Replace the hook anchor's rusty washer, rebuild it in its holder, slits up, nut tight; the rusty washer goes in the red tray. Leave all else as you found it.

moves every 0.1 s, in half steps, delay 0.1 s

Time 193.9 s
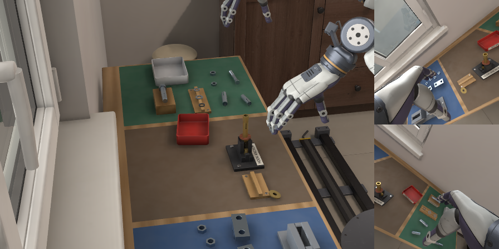C532 R532645609500600500401500485096t515488623i521606624m504606625r487607622l472604602e576628688 L550660502500600500599500514096t515512623i521394624m504394625r487393622l472396602e629658463

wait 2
Li501500500r500511501l500502501
Li502500500m501500500r500542494l502524507
Li502500500m502500500r502563467l506554496
Lr503550448l507561468
Lr502523457l505538455
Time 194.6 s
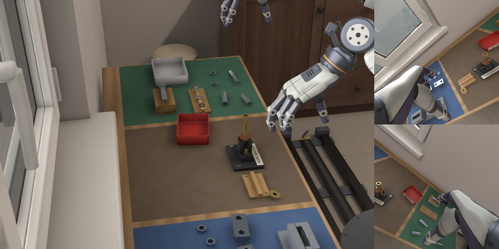C532 R532645609500600500401500485096t515488623i521606624m504606625r487607622l472604602e576628688 L550660502500600500599500514096t515512623i523395624m505394625r488438613l474424609e629658463

Ll501510466
Ll500499484
Lt500499500i501501500m500501500r500499495
L498502504500510500500t500488501i501515501m500512500l501500496
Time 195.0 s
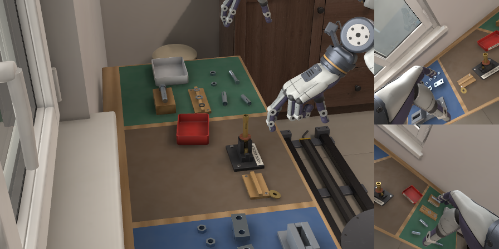C532 R532645609500600500401500485096t515488623i521606624m504606625r487607622l472604602e576628688 L550660502500600500599500514096t515512623i523394624m506394625r490461570l478461563e629658463

L495502509500524500500i500515501
L492506516500534500500t500486501i500513500m500512500
L489508521500538500500t500488500i500512500m500512500
L485510528500540500500t500487500i500512500m500512500
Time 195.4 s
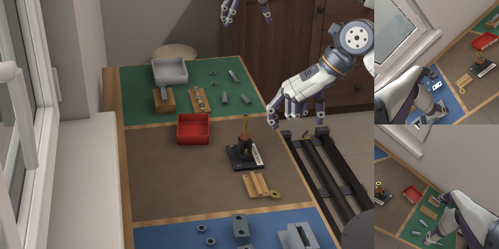C532 R532645609500600500401500485096t515488623i521606624m504606625r487607622l472604602e576628688 L549660504500600500600500500077t515500624i524410625m506406625r490460566l479461559e629659463

L483510534500538500500t500488500i500512500m500512500
L481512542500538500500t500488500i500512500m500512500
L478514543500538500500t500490500i500511500m500512500
L477516545500538500500t500491500i500505500m500511500
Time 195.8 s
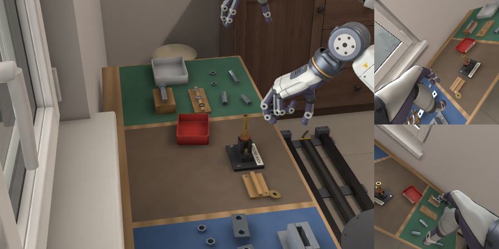C532 R532645609500600500401500485096t515488623i521606624m504606625r487607622l472604602e576628688 L546662511500600500596500473046t515484624i524425625m506421625r490460566l479461559e625661465

L477516545502538501500t500496500i500504500m500505500
L477516545502538501500t500497500m500504500
L478514543500538500500t500501500i500501500m500501500
L480514544500538500500t501491498i499505499m500506498r500500499l500500499
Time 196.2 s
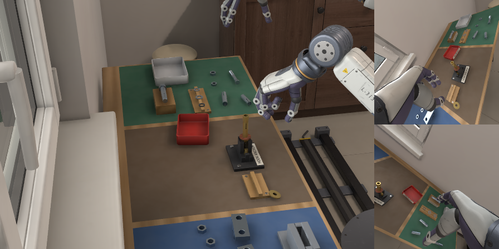C532 R532645609500600500401500485096t515488623i521606624m504606625r487607622l472604602e576628688 L541665520500600500586500448030t515477625i524432625m506431625r490460566l479461559e619663470

L479514545500538500500t500499500i500501500m500501500r501500500l500500501
L477514545500538500500t500491498i500504499m500504499r500500499l500500499
L477514545500538500500t499502501i500498501m501498501r500500501l500500501
L478516543500538500500i500498500
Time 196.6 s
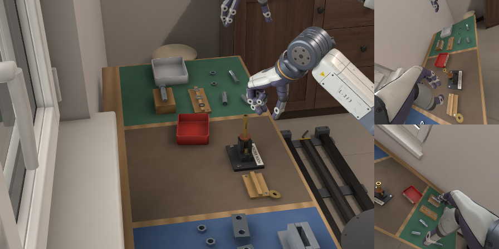C532 R532645609500600500401500485096t515488623i521606624m504606625r487607622l472604602e576628688 L537668529500600500568500427022t515472624i524435625m506435625r490460566l479461559e611665476

L478516543500538500500
L478514543500538500500t500501500m500499500
L478514543500538500500
L481512542500538500500
